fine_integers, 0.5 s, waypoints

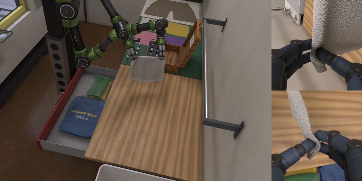R 481 -123 1135, 45 -22 -86, -1 -97 24, 0, tips 0 -10 141, 12 5 144, -12 7 145. L 662 -67 1134, 26 -80 -55, -15 53 -84, 0, tips 0 7 141, 12 -11 145, -12 -10 145. Base. Camera 676 -1403 2128, -9 70 -71, 97 21 9
48063,-12312,113502,28208,688,6792,0,0,-989,14134,1151,549,14361,-1152,667,14522,66219,-6661,113402,-3829,26021,-14044,0,0,660,14124,1151,-1081,14521,-1151,-1018,14521,0,0,0

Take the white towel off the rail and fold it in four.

44212,-11927,109947,31615,-1565,4517,0,0,502,13433,1151,-646,13820,-1151,-856,13732,63011,-9696,109834,-1397,27618,-13260,0,0,-772,13357,1151,440,13789,-1152,665,13732,-4,-2,0
